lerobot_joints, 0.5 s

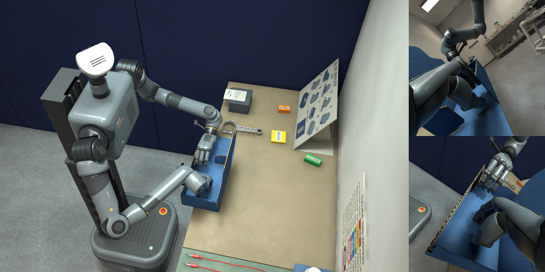R joints 20 38 -47 113 55 -67 -30, 433 -41 822, 0 -9 -100, 10 99 -9, 31, tips 17 23 123, 26 70 125, 6 71 124, -15 71 121. L joints -3 31 -12 108 94 -79 -78, 398 110 838, -2 -50 -87, 5 87 -50, 31, tips 17 -23 124, 26 -70 125, 6 -71 124, -15 -71 121. Torso joints 706. Base. Camera 709 -997 2406, -16 62 -77, 97 23 -2
{"right_j1.pos": 19.8, "right_j2.pos": 37.9, "right_j3.pos": -47.5, "right_j4.pos": 113.5, "right_j5.pos": 55.1, "right_j6.pos": -66.9, "right_j7.pos": -29.7, "right_grip.pos": 33, "right_thumb_x.pos": 17.3, "right_thumb_y.pos": 22.7, "right_thumb_z.pos": 123.4, "right_index_x.pos": 25.6, "right_index_y.pos": 70.4, "right_index_z.pos": 125.2, "right_middle_x.pos": 5.6, "right_middle_y.pos": 70.9, "right_middle_z.pos": 124.5, "right_ring_x.pos": -14.8, "right_ring_y.pos": 71.2, "right_ring_z.pos": 120.8, "left_j1.pos": -3.2, "left_j2.pos": 30.9, "left_j3.pos": -12.0, "left_j4.pos": 107.9, "left_j5.pos": 94.4, "left_j6.pos": -78.6, "left_j7.pos": -78.3, "left_grip.pos": 33, "left_thumb_x.pos": 17.0, "left_thumb_y.pos": -22.9, "left_thumb_z.pos": 123.9, "left_index_x.pos": 25.7, "left_index_y.pos": -70.5, "left_index_z.pos": 124.7, "left_middle_x.pos": 5.6, "left_middle_y.pos": -70.8, "left_middle_z.pos": 124.3, "left_ring_x.pos": -14.7, "left_ring_y.pos": -71.2, "left_ring_z.pos": 121.0, "t1.pos": 706.0, "forward.pos": 0.0, "left.pos": 0.0, "turn_left.pos": 0.0}

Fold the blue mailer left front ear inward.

{"right_j1.pos": 19.7, "right_j2.pos": 37.7, "right_j3.pos": -48.3, "right_j4.pos": 112.7, "right_j5.pos": 54.3, "right_j6.pos": -67.0, "right_j7.pos": -29.8, "right_grip.pos": 36, "right_thumb_x.pos": 17.1, "right_thumb_y.pos": 22.4, "right_thumb_z.pos": 123.6, "right_index_x.pos": 25.7, "right_index_y.pos": 74.5, "right_index_z.pos": 125.2, "right_middle_x.pos": 5.6, "right_middle_y.pos": 71.2, "right_middle_z.pos": 124.5, "right_ring_x.pos": -15.2, "right_ring_y.pos": 71.1, "right_ring_z.pos": 120.8, "left_j1.pos": -3.6, "left_j2.pos": 30.9, "left_j3.pos": -12.0, "left_j4.pos": 108.3, "left_j5.pos": 94.3, "left_j6.pos": -78.4, "left_j7.pos": -78.3, "left_grip.pos": 32, "left_thumb_x.pos": 17.2, "left_thumb_y.pos": -22.7, "left_thumb_z.pos": 123.1, "left_index_x.pos": 25.6, "left_index_y.pos": -71.3, "left_index_z.pos": 124.7, "left_middle_x.pos": 5.6, "left_middle_y.pos": -71.0, "left_middle_z.pos": 124.3, "left_ring_x.pos": -14.9, "left_ring_y.pos": -70.9, "left_ring_z.pos": 121.1, "t1.pos": 705.4, "forward.pos": 0.2, "left.pos": 0.0, "turn_left.pos": 0.0}
